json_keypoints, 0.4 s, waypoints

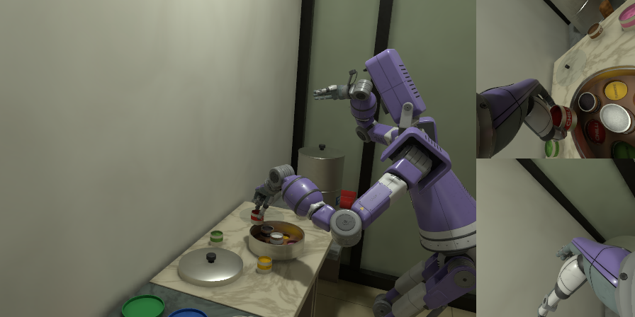R 500 -290 548, 95 25 -17, 23 -97 -12, 96, tips 15 -12 123, 21 106 124, 4 106 125, -13 107 122. L 578 220 128, 32 18 -93, -51 86 0, 28, tips 15 -16 125, 14 -75 125, 6 -44 64, -10 -42 57. Base. Camera 98 1574 744, 37 -89 -27, -92 -39 3
{"right": {"points": [385.9, -319.7, 568.7, 487.2, -234.0, 555.4, 513.7, -346.1, 541.5], "thumb": [15.0, -12.0, 123.1], "index": [21.1, 105.6, 124.2], "middle": [4.0, 106.3, 125.3], "ring": [-12.5, 106.7, 121.6]}, "left": {"points": [539.3, 198.2, 239.4, 565.5, 240.9, 127.8, 589.9, 199.4, 128.0], "thumb": [15.3, -16.4, 124.6], "index": [14.4, -75.4, 125.3], "middle": [6.4, -43.7, 63.6], "ring": [-9.9, -41.6, 56.7]}, "base": [0.0, 0.0, 0.000]}

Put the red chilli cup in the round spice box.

{"right": {"points": [385.9, -319.6, 568.8, 487.2, -234.1, 555.4, 513.6, -346.2, 541.4]}, "left": {"points": [522.7, 216.0, 224.5, 550.1, 254.5, 113.0, 568.5, 226.8, 112.9], "thumb": [16.2, -35.0, 121.4], "index": [17.3, -58.0, 122.4], "middle": [6.4, -44.7, 62.7], "ring": [-9.9, -42.6, 55.8]}}
